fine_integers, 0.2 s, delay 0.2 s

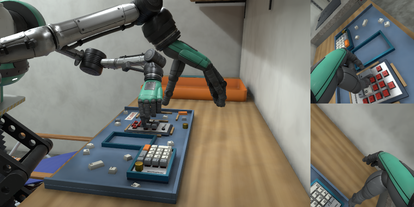R 606 -249 195, 0 0 -100, 100 0 0, 96, tips 15 -12 123, 21 106 124, 4 106 125, -13 107 122, -28 104 102. L 504 14 53, 0 0 -100, 21 98 0, 15, tips 15 -26 124, 15 -68 126, 7 -43 72, -10 -40 62, -21 -39 56. Base. Camera 498 -824 347, 4 96 -27, 100 -5 -1
60594,-24924,19495,-22208,-22214,6,9600,1495,-1206,12306,2111,10566,12423,396,10633,12532,-1254,10670,12162,-2815,10437,10222,50435,1435,5301,3285,31241,66,1474,1469,-2583,12419,1501,-6784,12561,663,-4331,7155,-957,-4003,6189,-2139,-3950,5645,0,0,0

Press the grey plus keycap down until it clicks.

60587,-24921,19502,-22209,-22216,3,9600,1492,-1200,12307,2112,10562,12425,393,10631,12533,-1256,10666,12164,-2816,10434,10224,50922,2895,6627,3297,31089,1585,1492,1485,-2595,12421,1499,-6785,12557,662,-4319,7340,-957,-4012,6464,-2143,-3907,5927,-3,1,-1
